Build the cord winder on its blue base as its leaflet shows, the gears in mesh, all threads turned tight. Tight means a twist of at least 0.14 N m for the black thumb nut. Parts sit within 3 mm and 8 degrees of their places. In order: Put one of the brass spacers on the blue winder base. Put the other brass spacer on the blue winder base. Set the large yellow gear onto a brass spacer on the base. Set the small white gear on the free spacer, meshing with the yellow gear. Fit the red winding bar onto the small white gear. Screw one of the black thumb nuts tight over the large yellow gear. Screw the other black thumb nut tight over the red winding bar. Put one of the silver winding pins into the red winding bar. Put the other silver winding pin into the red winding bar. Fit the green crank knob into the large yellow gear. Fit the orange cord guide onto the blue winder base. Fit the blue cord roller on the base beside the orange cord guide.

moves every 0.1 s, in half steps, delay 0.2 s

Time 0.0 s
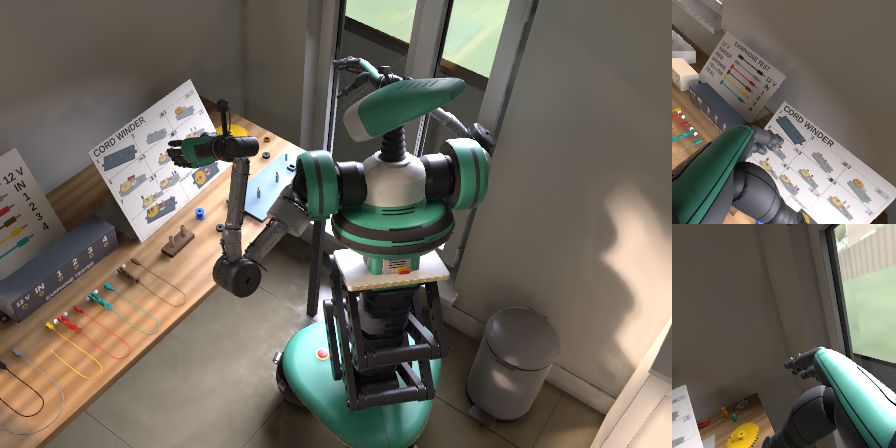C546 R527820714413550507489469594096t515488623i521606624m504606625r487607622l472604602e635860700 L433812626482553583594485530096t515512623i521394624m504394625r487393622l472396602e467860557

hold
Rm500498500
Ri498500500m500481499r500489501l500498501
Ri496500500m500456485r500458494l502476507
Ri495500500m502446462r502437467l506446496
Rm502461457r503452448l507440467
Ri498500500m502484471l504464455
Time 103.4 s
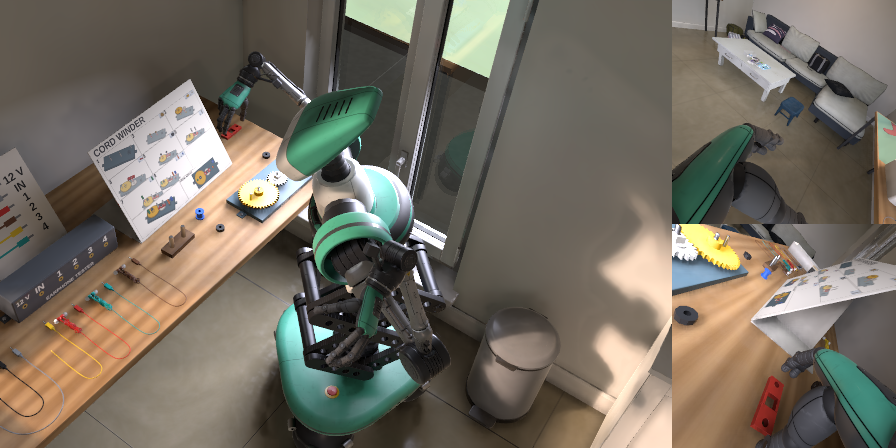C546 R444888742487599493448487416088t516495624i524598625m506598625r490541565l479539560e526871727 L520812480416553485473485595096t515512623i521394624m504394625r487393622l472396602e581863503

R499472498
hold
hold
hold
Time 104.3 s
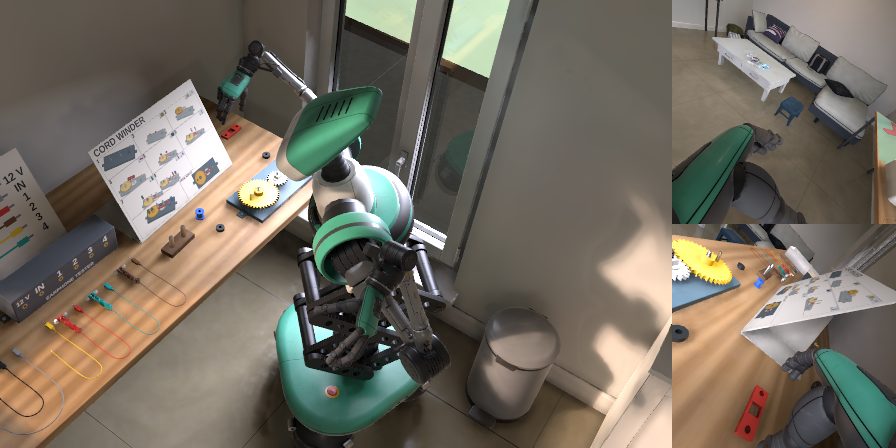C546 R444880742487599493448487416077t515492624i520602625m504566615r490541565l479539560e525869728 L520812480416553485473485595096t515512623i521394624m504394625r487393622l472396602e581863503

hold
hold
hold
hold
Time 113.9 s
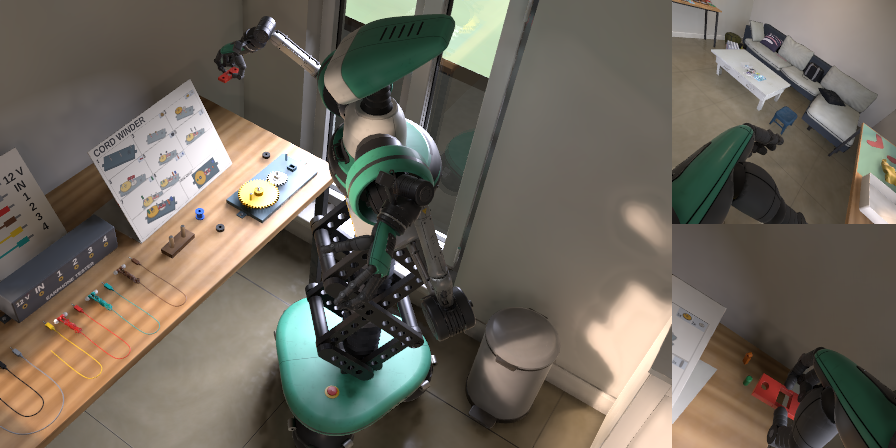C546 R443841741494599491416500554014t517527607i517565608m506545563r490542556l478541551e539835717 L521762480416552485473485595096t515512623i521394624m504394625r487393622l472396602e586812499

R500474500e499470490 L500474500499500498500e509472508
R500486500e497486491 L500486500e506484506
Re496498493
hold
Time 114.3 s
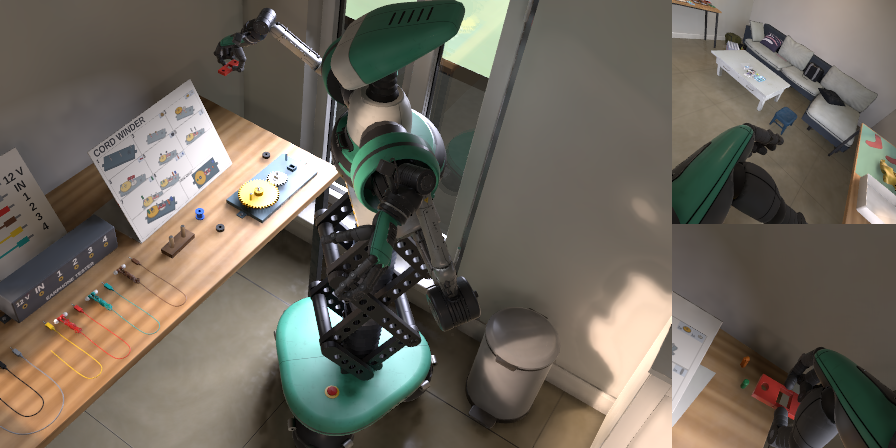C546 R443835741494599491416500554013t517527607i517565608m506545563r490543556l478541551e539829715 L521757480416553485473485595096t515512623i521394624m504394625r487393622l472396602e587806500

hold
hold
hold
L500498500
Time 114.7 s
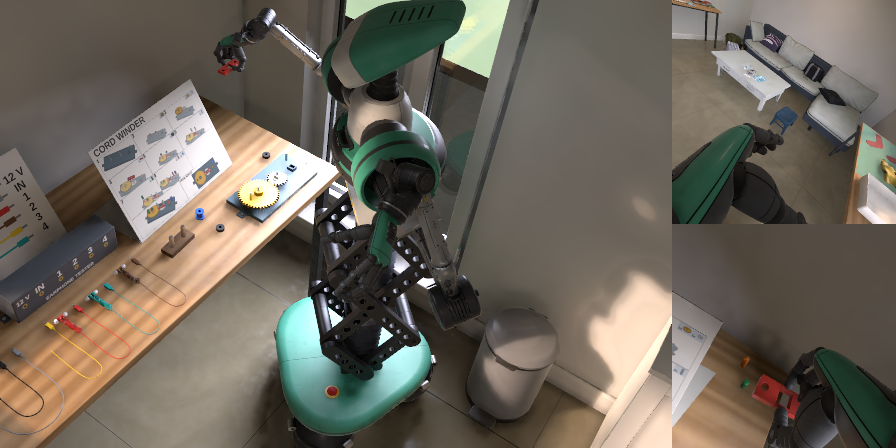C546 R443836741494599491416500554013t517527607i517565608m506545563r490543556l478541551e539830714 L521757480417553485473485595096t515512623i521394624m504394625r487393622l472396602e587806500

B499504500
B499510500
B498519500
B496527500
B494534500
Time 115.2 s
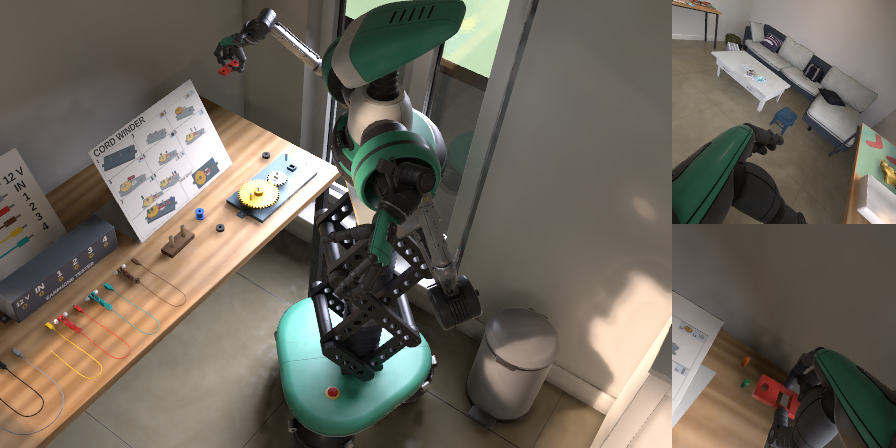C546 R443836740494599491416500554013t517527607i517565608m506545563r490543556l478541551e540830711 L521756479417553485473485595096t515512623i521394624m504394625r487393622l472396602e588805497

B494540500
B494546500
B493550500
B493552500
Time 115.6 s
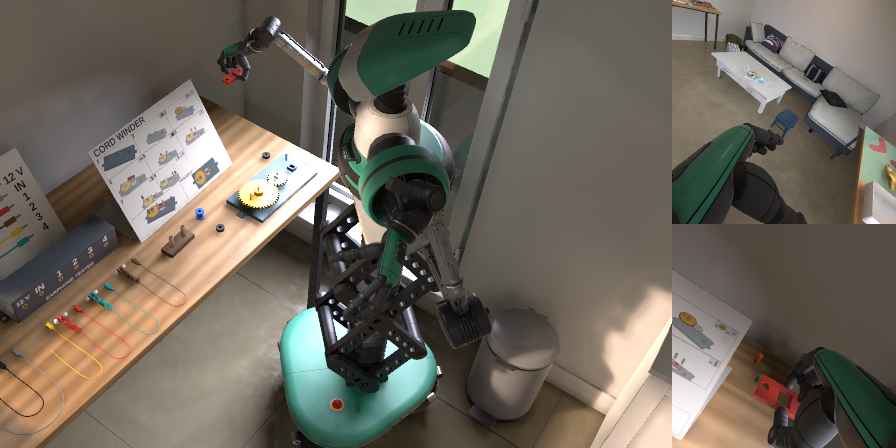C546 R449835725494599491416500554013t517527607i517565608m506545563r490543556l478541551e545830696 L526757464417553485473485595096t515512623i521394624m504394625r487393622l472396602e593805482

B493553500
B492553500
B492551500
B493548500
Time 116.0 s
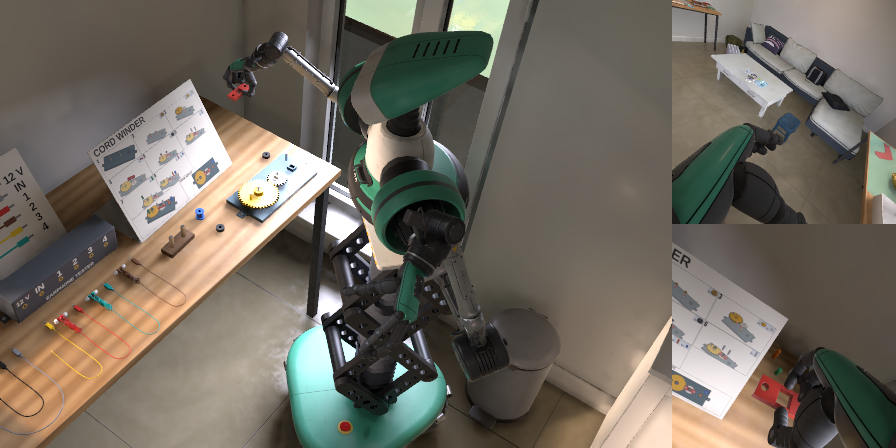C546 R455835705494599491416500554013t517527607i517565608m506545563r490543556l478541551e552830676 L533757444417553485473485595096t515512623i521394624m504394625r487393622l472396602e600805462

B494543500
B495537500
B496530500
B497523500
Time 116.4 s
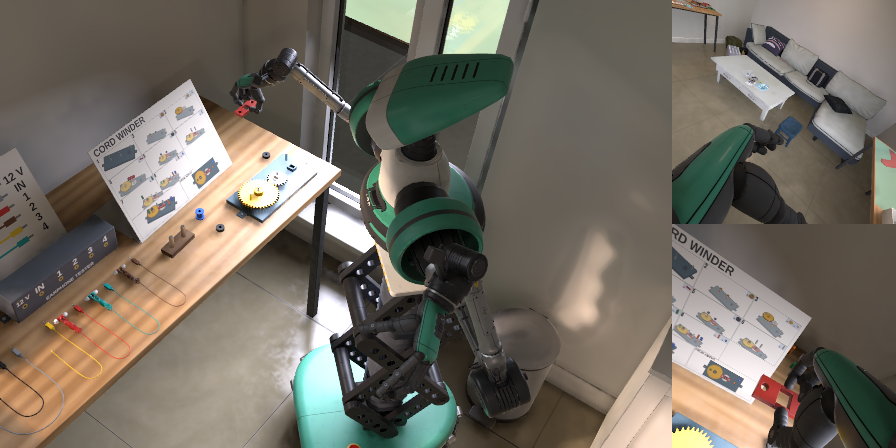C546 R461835687494599491416500554013t517527607i517565608m506545563r490543556l478541551e557830659 L539757426416553485473485595096t515512623i521394624m504394625r487393622l472396602e606805445

B498514500
R499502504
hold
hold
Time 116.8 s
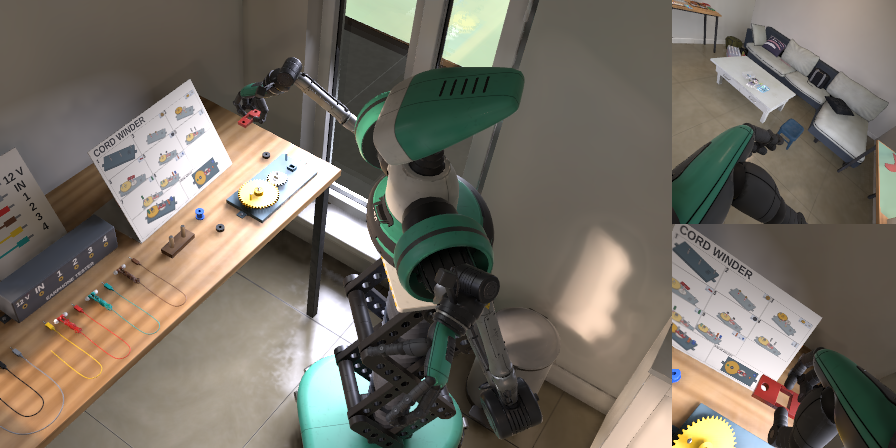C546 R464835679494599492416499554013t517527607i517565608m506545563r490543556l478541551e559830653 L542757418416553485473485595096t515512623i521394624m504394625r487393622l472396602e608805439

hold
hold
hold
R499490498
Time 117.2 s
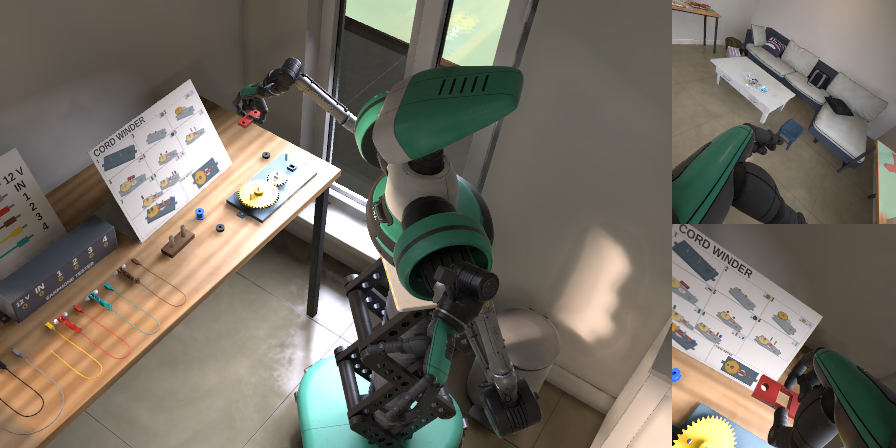C546 R464835680494599491416500554013t517527607i517565608m506545563r490543556l478541551e559830653 L541757419417553485473485595096t515512623i521394624m504394625r487393622l472396602e608805439

R501484502
R501476502
R504474501
R524486503
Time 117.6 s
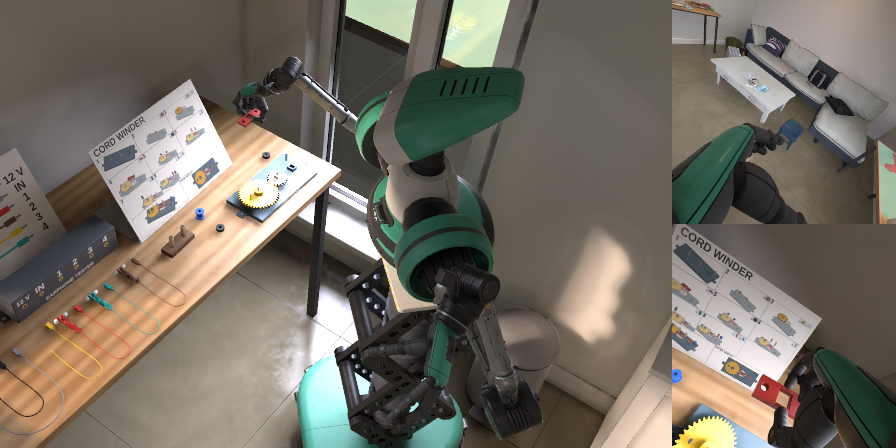C546 R464833680494599491416500554013t517527607i517565608m506545563r490543556l478541551e558829653 L541757419417553485473485595096t515512623i521394624m504394625r487393622l472396602e608805439

R548506505
R575538509501502502500
R588564511
R583588510
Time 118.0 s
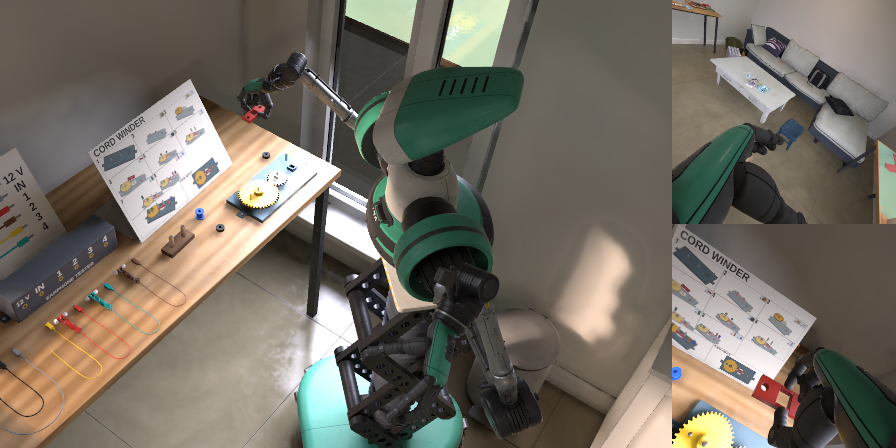C546 R472834681493599491416499554014t517527607i517565608m506545563r490543556l478541551e565831650 L541757419417553485473485595096t515512623i521394624m504394625r487393622l472396602e608805439

R566602508
R540616506
R520622504e538510449
R507616502e537496477
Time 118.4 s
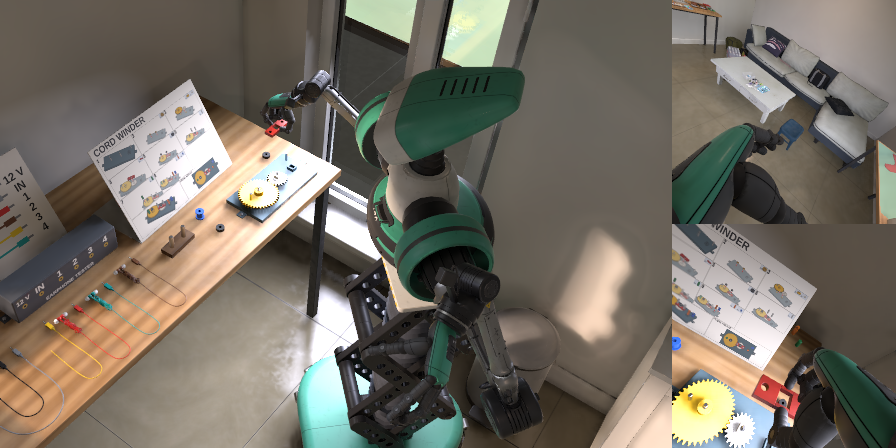C546 R485850682493599491416499554013t517527607i517565608m506545563r490543556l478541551e579836636 L542757419416553485473485595096t515512623i521394624m504394625r487393622l472396602e608805439

R504602501e528492489
R502580499e516498492
R500558500e509498497
R500540500e513492506
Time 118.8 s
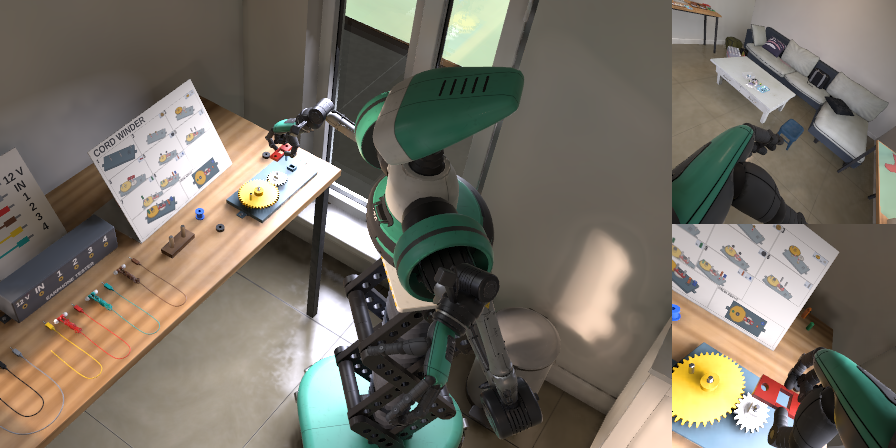C546 R486873683493599491416499554013t517527607i517565608m506545563r490543556l478541551e584836633 L541757419416553485473485595096t515512623i521394624m504394625r487393622l472396602e608805439

R500526500e512490511
Re508494506
R500504500
R498498501501500502500
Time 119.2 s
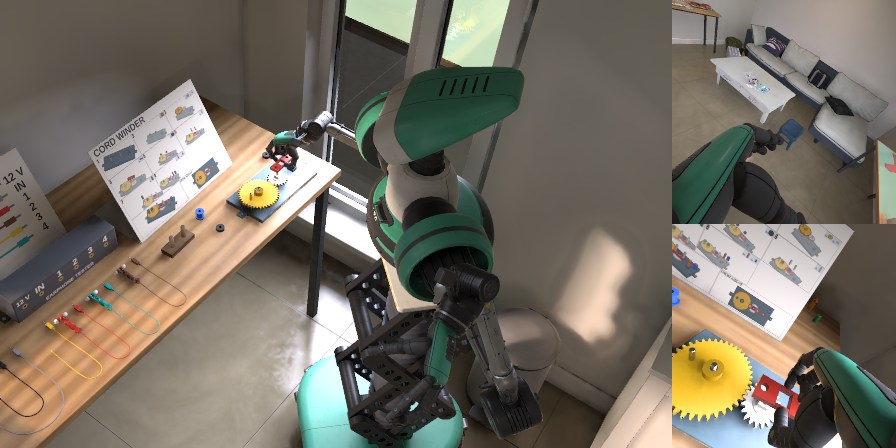C546 R486881683493599491416499554014t517527607i517565608m506545563r490543556l478541551e586835634 L541757419417553485473485595096t515512623i521394624m504394625r487393622l472396602e608805439

hold
hold
R495502497498504501500
R488504496498506501500
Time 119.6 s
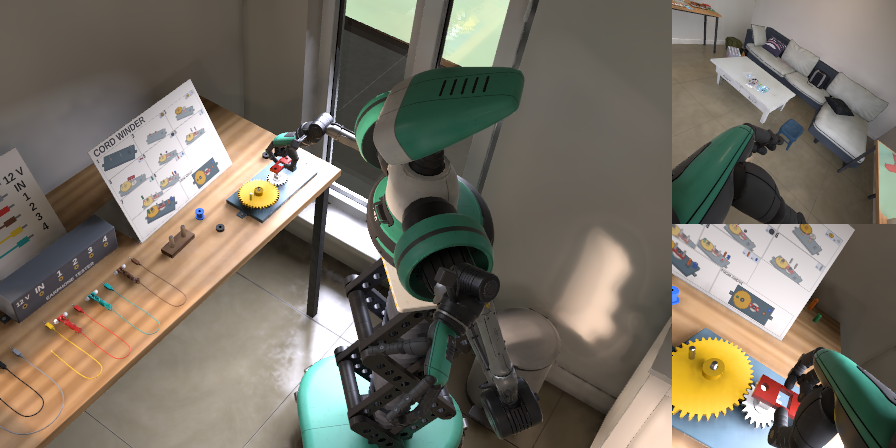C546 R486881683492599491416498554014t517527607i517565608m506545563r490543556l478541551e586834634 L541757419417553485473485595096t515512623i521394624m504394625r487393622l472396602e608805439

R485508494498506501500
R487510494498504501500
R494514496498504501500
R499518498
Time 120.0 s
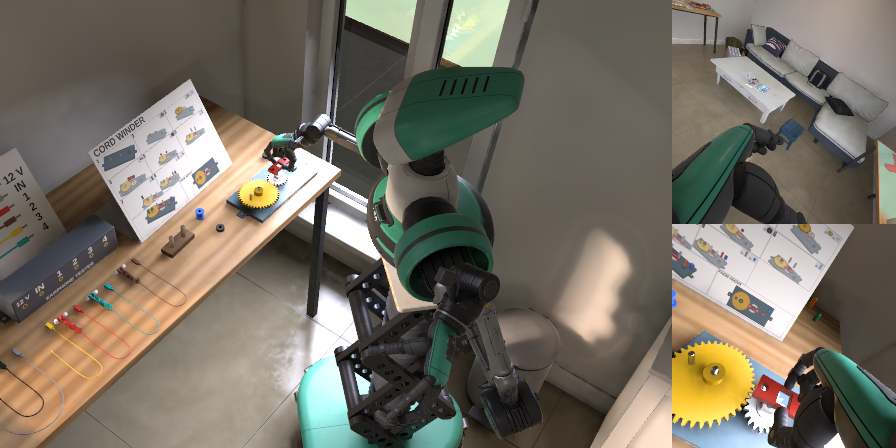C546 R484882682491599490418499557014t517527607i517565608m506545563r490543556l478541551e584836633 L541757419417553485473485595096t515512623i521394624m504394625r487393622l472396602e608805439

R500520500
R500520500
R500518500
R500516500
